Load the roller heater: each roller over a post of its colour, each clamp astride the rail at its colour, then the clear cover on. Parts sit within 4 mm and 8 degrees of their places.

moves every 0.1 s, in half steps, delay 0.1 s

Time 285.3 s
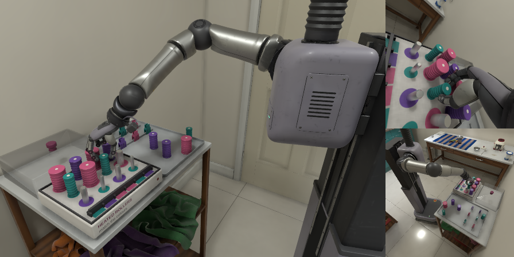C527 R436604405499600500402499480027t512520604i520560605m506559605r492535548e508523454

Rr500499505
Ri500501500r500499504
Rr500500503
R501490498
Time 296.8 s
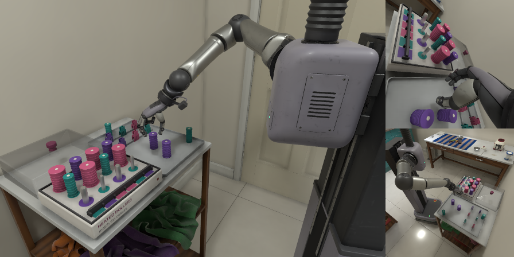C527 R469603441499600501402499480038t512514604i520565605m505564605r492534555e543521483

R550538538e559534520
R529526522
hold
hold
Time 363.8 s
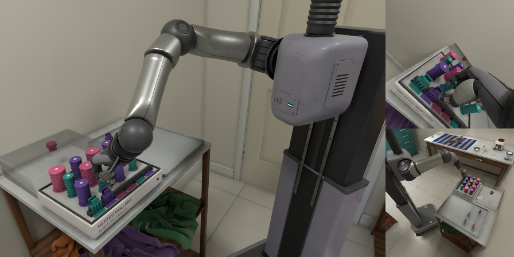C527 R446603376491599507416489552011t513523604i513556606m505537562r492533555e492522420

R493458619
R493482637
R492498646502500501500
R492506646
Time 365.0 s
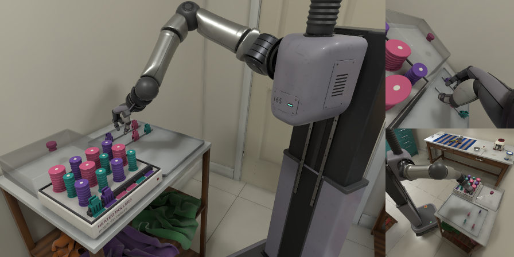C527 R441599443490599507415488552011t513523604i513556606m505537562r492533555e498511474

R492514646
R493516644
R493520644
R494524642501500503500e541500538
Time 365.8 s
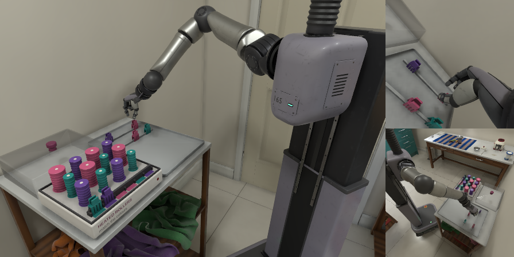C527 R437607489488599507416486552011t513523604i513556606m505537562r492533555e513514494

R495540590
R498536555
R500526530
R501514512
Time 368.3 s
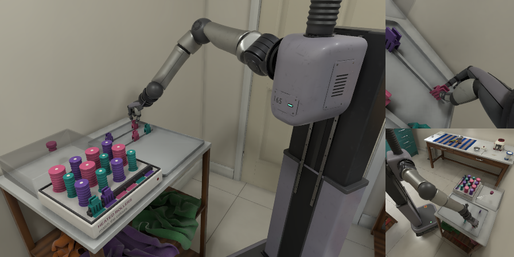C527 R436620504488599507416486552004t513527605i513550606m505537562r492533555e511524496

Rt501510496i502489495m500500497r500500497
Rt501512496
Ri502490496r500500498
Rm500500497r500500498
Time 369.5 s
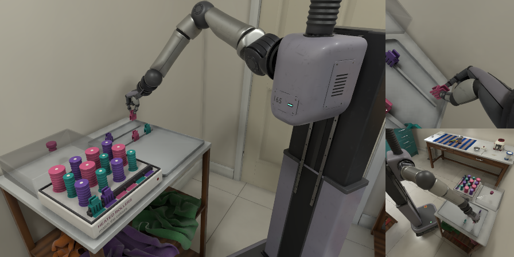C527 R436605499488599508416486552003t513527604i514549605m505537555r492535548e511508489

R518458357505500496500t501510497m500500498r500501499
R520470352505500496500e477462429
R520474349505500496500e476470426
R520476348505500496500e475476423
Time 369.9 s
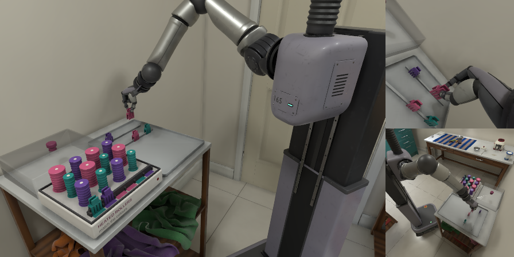C527 R439596478490599510416486552003t513528604i513549606m505537553r492535547e508498477

R519476347505500496500
R519476347505500496500
R519476347
R520478348504498497500
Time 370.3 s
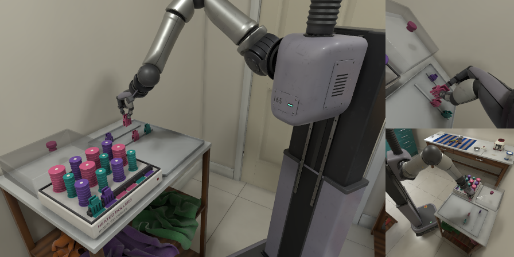C527 R442592453492599513416486552003t513528604i513549606m505537553r492536547e504494463

R520480348505498496500
R519482347
R519484347505500496500
R519488347
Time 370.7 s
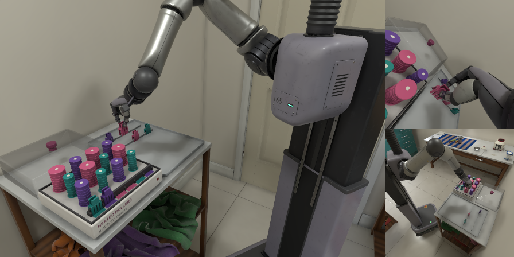C527 R444589429493599516415486551003t513528604i513549606m505537553r492536547e502492447

R520496348505500496500
R520504348
R520518348505500496500
R519536354
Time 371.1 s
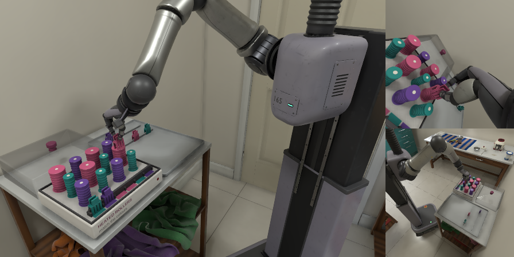C527 R447588405495598518415487551003t513528604i513549606m505537553r492536547e500496431

R518554373504500497500
R513566407
R511562442
R506546472
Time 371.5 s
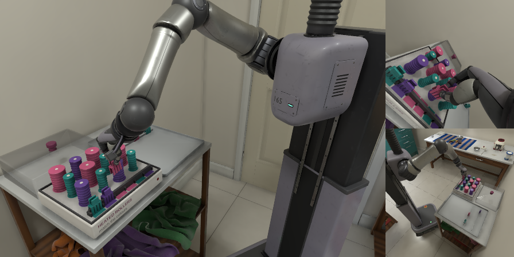C527 R450595384497598521415487551003t513528604i513549606m505537553r492536547e499507415

R504528488
hold
hold
hold
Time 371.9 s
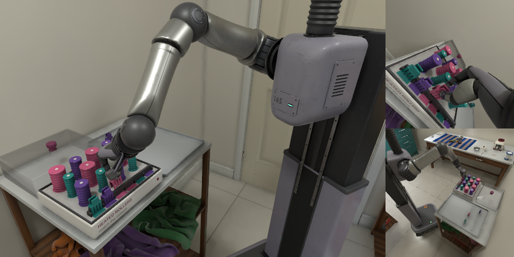C527 R450602381497598520415487551003t513528604i513549606m505537553r492536547e499512411

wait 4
R504498502
hold
hold
hold
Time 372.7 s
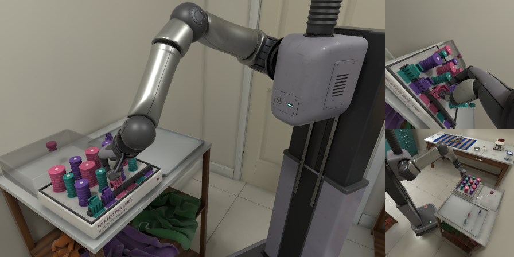C527 R450602381497598520415487551003t513528604i513549606m505537553r492536547e499512411

hold
R503498499499500497500
R503496499498500495500
R504498500
R504502500
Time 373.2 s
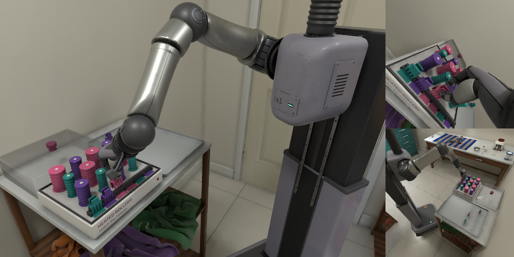C527 R451602381499598520415489551003t513528604i513549606m505537553r492536547e499512411

R504506500
R503510499
R501512498
R501514498
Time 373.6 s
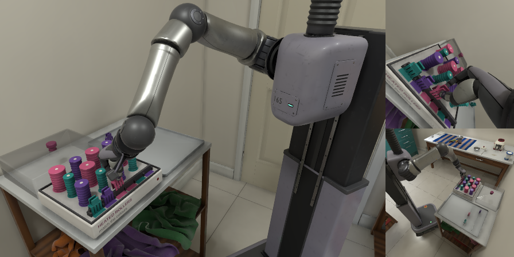C527 R451603381500598520415489551003t513528604i513549606m505537553r492536547e498513412

R501512498
R501510498
R501508498497498501500
R503508499495498502500
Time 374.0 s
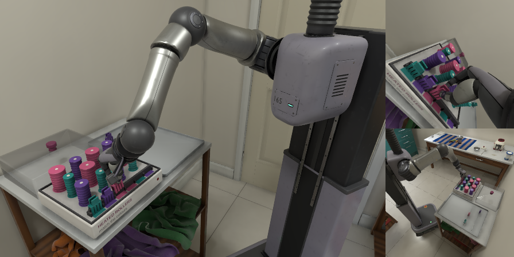C527 R451605381500598519415489551003t513528604i513549606m505537553r492536547e498514411

R505508503490500506500
R507508508486500509500
R508508511483500511500
R508508511483500511500
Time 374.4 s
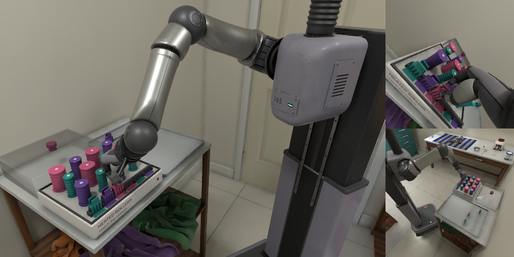C527 R451607381496599514415490551003t513528604i513549606m505537553r492536547e498514412

R507506508486500509500t501505498i501494498
R506504506t501500500i500499500
R504502502496500503500t500499500i500502500
Rt500498500i500503500
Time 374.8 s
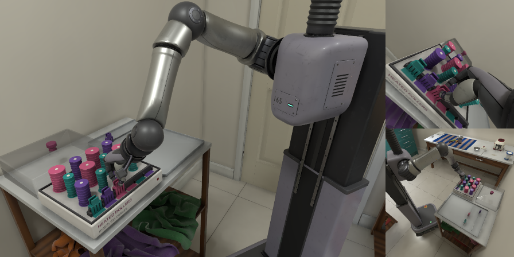C527 R451608382492599507415490552005t513526604i513550606m505537553r492536547e498512413

Rt500497500i500504500
Rt500497500
Rt500499500i500503500m500500502r500499502
Ri499502500m500500504r500499504
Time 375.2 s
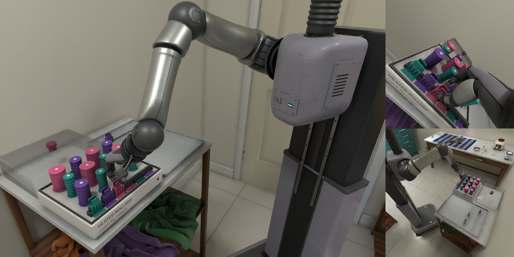C527 R451608382492599507415490552009t513523604i513554606m505537553r492536547e498512414

Rm500498505r500498506
Rm500499505r500499505
Rt499500500m500500504r500499504
Rm500501504
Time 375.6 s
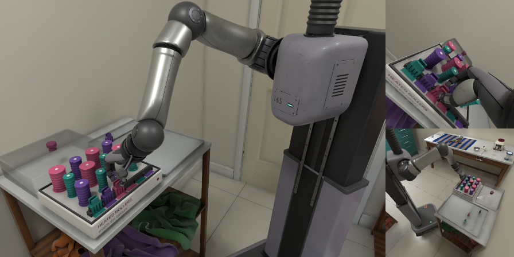C527 R451608382492599507415490552009t513524604i513556606m505536558r492534553e498512414

Rr500500502
hold
R503496499m500500501
R503482499m500500501
R503466504t500499500i500501499
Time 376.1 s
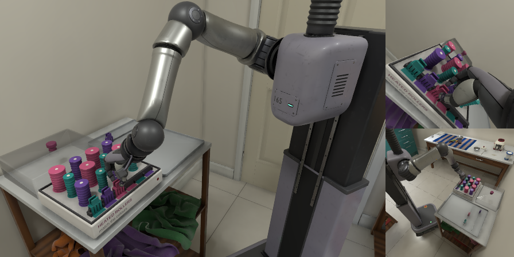C527 R451608382492599507415490552010t512523604i513556606m505536562r492534555e498512414

R499450527
R498444555
R493452594499500502500
R491466622
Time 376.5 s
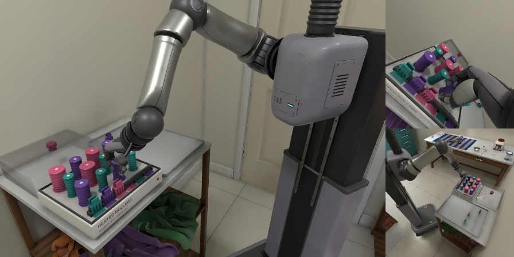C527 R451601387492599506415489552011t512523604i513556605m505536562r492534555e498506417

R490482642
R490494649
R489502651502500501500e504472586
R489508651
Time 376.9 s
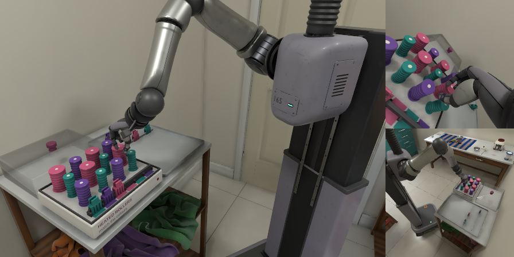C527 R449598409491599506415489552011t512523604i513556605m505536562r492534555e498498432

R490510649
R490514649502502501500
R490516649501502503500
R489518651
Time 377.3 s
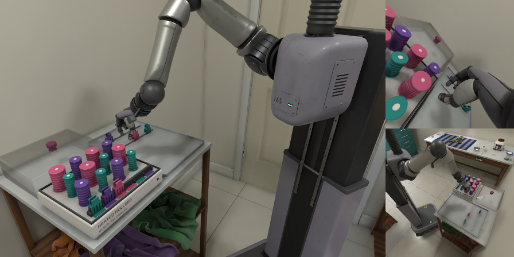C527 R446600433490599507415488552011t512523604i513556605m505536562r492534555e499496446

R490522649
R490526649502500501500
R490534646
R491540640e510542592
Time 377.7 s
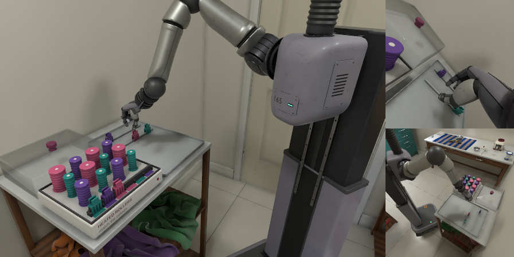C527 R444604458489599507416487552011t512523604i513556605m505536562r492534555e500497460

R491548618501500503500e505550580
R495552590e500554564
R498544555e497544539
R501530528502500501500e495532522
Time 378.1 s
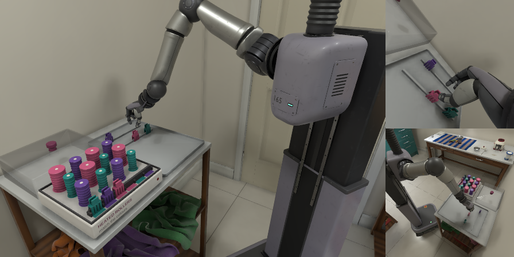C527 R442611476488599507416487552011t512523604i513556605m505536562r492534556e501504473

R502516510
hold
hold
hold
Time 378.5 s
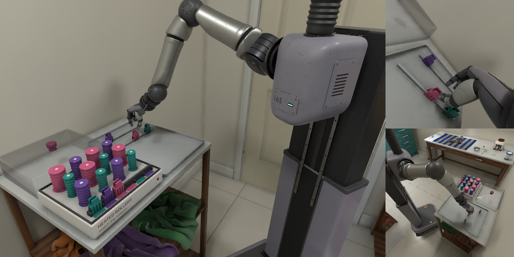C527 R442615479488599507416486552011t512523604i513556605m505536562r492534556e501508476

hold
hold
hold
R500498496
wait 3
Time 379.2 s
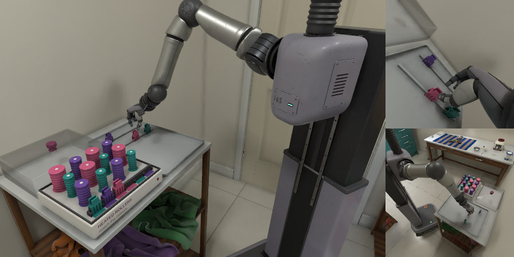C527 R442615478488599507416486552011t512523604i513556605m505536562r492534556e501508476

hold
R501510498
R501520498
R501530498
R501530498t500504500i500497500
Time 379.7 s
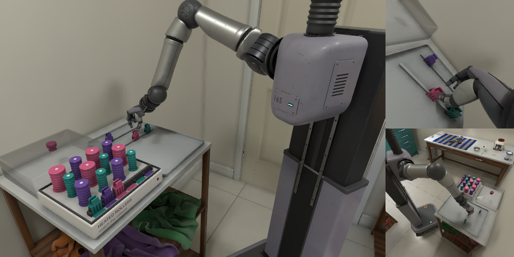C527 R442617478488599507416486552011t512523604i513556605m505536562r492534555e500510476

R501522498t500505500
R503514499i500497500
Rt500504500i500496500
Rt500504500
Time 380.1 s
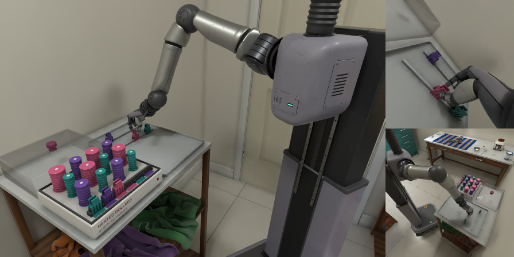C527 R442620478488599507416486552005t512527604i513554605m505536562r492534556e499513476

Rt500504500i500496500
Rt500502499i500498499
Rt501506498i501494498m500500498r500500498
Rt501510496i502490496m500500497
Rr500500497
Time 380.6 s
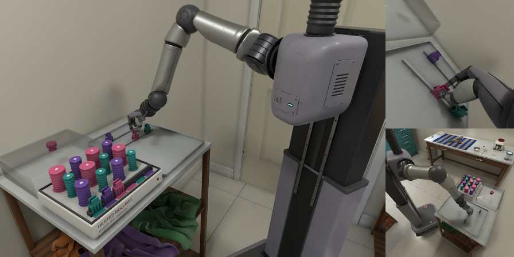C527 R442621478488599507416486552003t512528604i513552605m505537562r492534555e499514476

Rt501510497m500500497
R501490498i501491497m500500497r500500498
R501476498r500500498
R502454496m500500497r500500498
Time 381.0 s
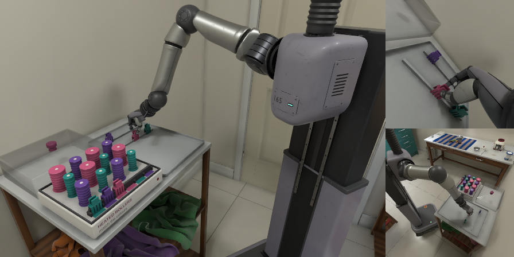C527 R442620478488599507416486552002t513529604i513551605m505537558r492534552e499513476

R503434490
R507424470m500500498r500500498
R512424439497500501500m500500498r500500498e520436467
R518432407496500503500e516442458
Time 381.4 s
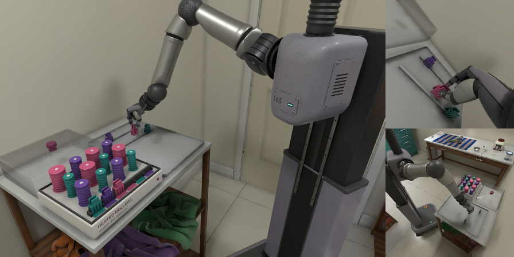C527 R442612477488599507416486552002t513529604i513551604m505537555r492534550e501506474

R520440386494502503500e512450452
R522446374494500503500m500501498r500501499e505456444
R525450368494500503500e504462438
R525454364494500503500e503466436
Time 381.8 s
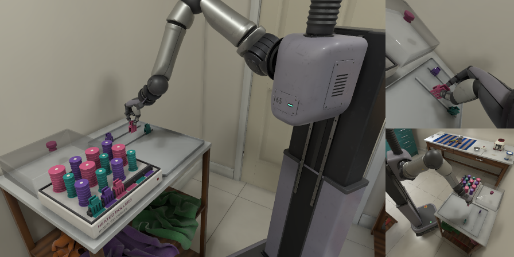C527 R445602461486599504416486553002t513529604i513551604m505537554r492534549e503497467

R525458364494500503500e502472433
R525460364494500503500r500501499e503476431
R527462365494498503500e502480428
R526466362494498503500e503484427
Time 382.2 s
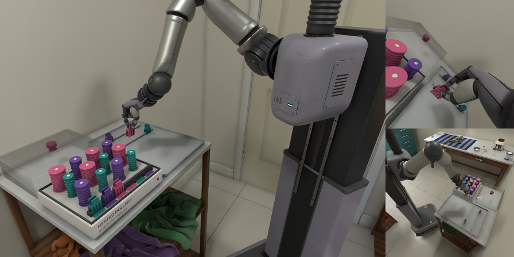C527 R449595439484599501416486553003t513529604i513551604m505538552r492535548e503492456

R527470360494500503500e500490423
R527480360494500503500
R527488360494500503500
R527508365494498503500
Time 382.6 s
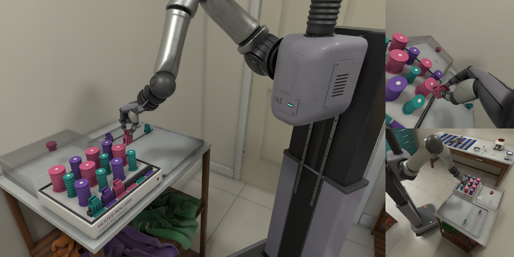C527 R453590417482598498417486553003t513529604i513551604m505538552r492536547e504490443

R523530372494498503500
R521552393
R515564426495500502500
R511560458
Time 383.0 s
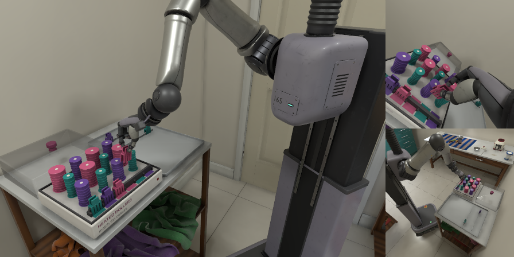C527 R456593396480598495417486553003t513529604i513551604m505538552r492536547e502495429

R506542480
R504524493
hold
hold
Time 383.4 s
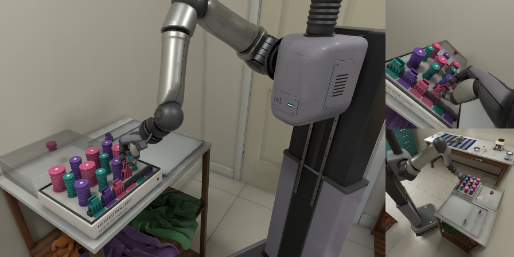C527 R457602391480598493417487554003t513529604i513551604m505538552r492536547e499501423

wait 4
R502498501
hold
hold
R502500501499500497500
R502504501498500495500
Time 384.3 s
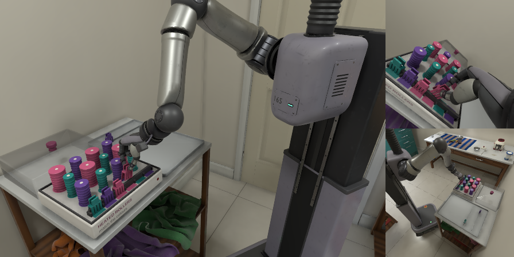C527 R457602391480598493417487554003t513529604i513551604m505538552r492536547e499501423

R502508501497500494500
R503510499
R503512499
R503514499
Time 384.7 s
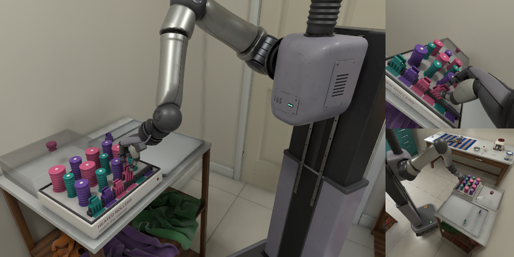C527 R457603391483598492416490554003t513529604i513551604m505538552r492536547e498502424

R504512500
R504510502
R504508502503500499500
R503508499506500497500
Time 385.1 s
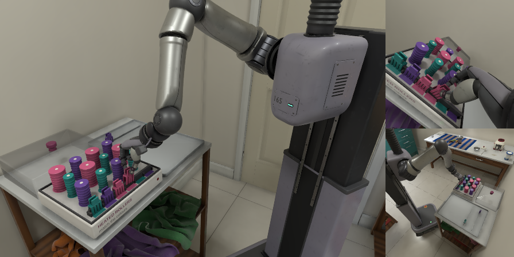C527 R458606391483598492416490554003t513529604i513551604m505538552r492536547e498503423

R500508496510500494500
R498508492514500491500
R494510490516500491500
R494510490519500490500
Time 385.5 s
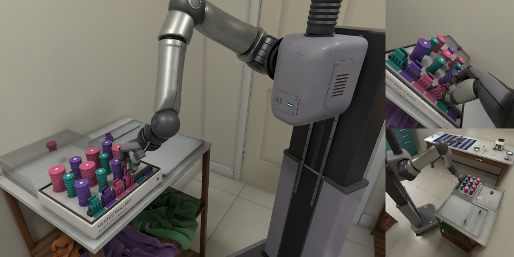C527 R457607391487599497416490553003t513529604i513551604m505538552r492536547e498505421

R497508489515500492500t501506498i501496499
R501504494510500494500t500501500i500499500
Rt500498500i500501500
R503500499t500497500i500502500
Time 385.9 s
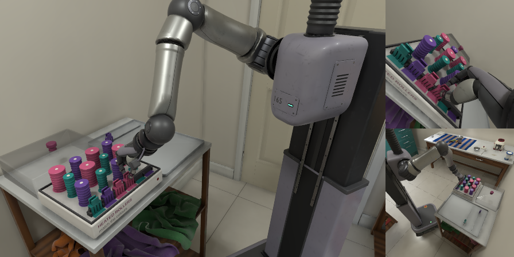C527 R457609390491599505416490553004t513528604i513552605m505538552r492536547e497508418

hold
hold
Rt500498500m500499503r500499502
Rt500498500m500499506r500499504
Rt500498500m500499507r500499506
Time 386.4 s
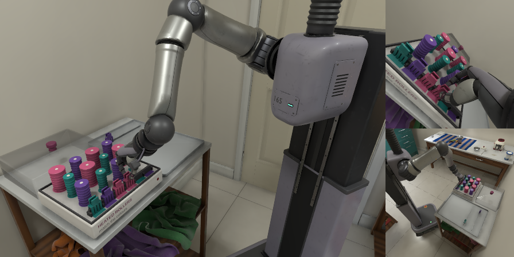C527 R457609390491599505416490553007t513526604i513554605m505538553r492535547e497508418

Ri499501500
Rm500500504r500499504
Rm500500502
R501496498m500500502r500500502
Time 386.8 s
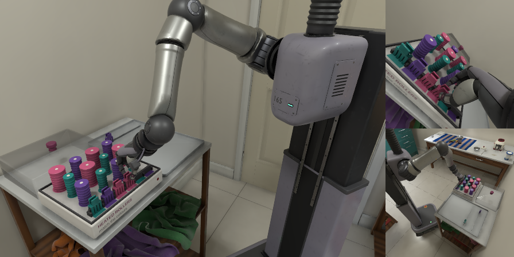C527 R457609390491599505416490553009t512524604i513555605m506536560r492534554e497508418

R503482499m500500502
R501464503t500498500i500501500
R500442516
R501430537t500499500
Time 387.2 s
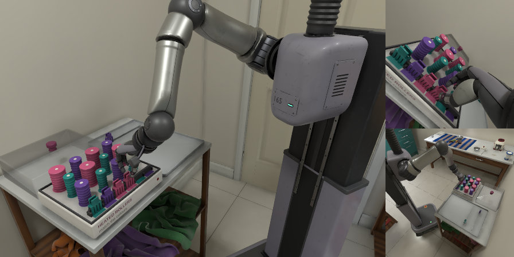C527 R457606390491599505415490552010t512523604i513556605m506536562r492534555e498507419

R501444571
R499468604
R497492628502500501500
R497506641
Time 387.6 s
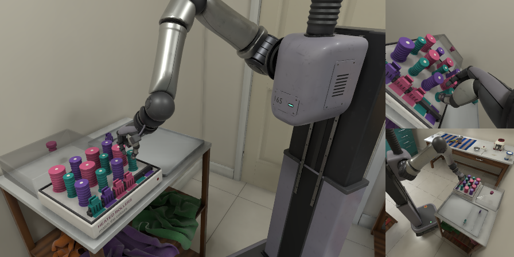C527 R456598402491599505416490553011t512523604i513556605m506536562r492534555e499498428

R497512646
R498512648502500501500
R498512648
R498512647501500503500
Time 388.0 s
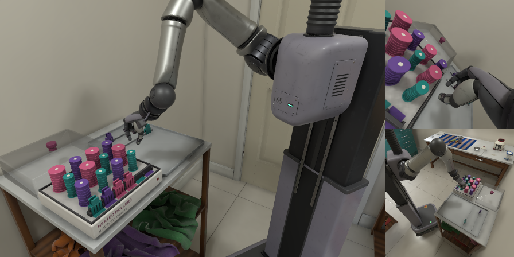C527 R455599425491599506415489552011t512523604i513556605m506536562r492534555e500495442

R498514647
R498514647
R498516647502500501500
R498518647
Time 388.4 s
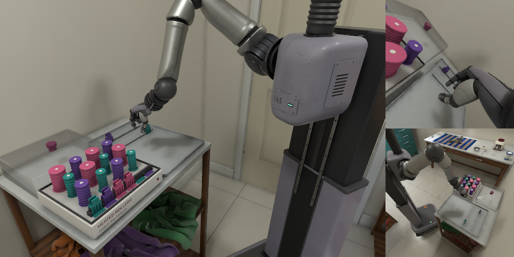C527 R454602449490599506416488552011t512523604i513556605m506536562r492534555e502494458

R496520648
R496524648502500501500
R497528646e526534587
R498534640504500502500
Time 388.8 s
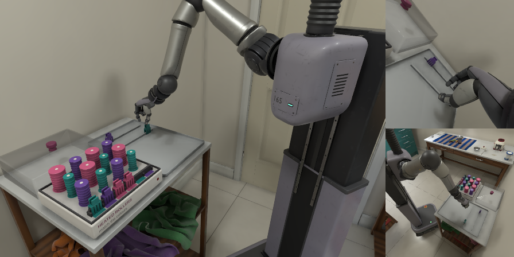C527 R453605473489599506415488552011t512523604i513556605m506536562r492534555e506497471

R500540618
R501544591
R499536556
R500526530
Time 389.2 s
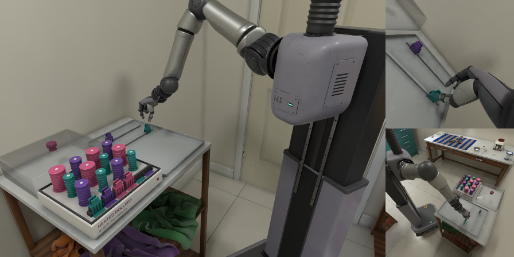C527 R452612492489599507416487552011t512523604i513556605m506536562r492534555e509503483

hold
hold
R500500500
hold
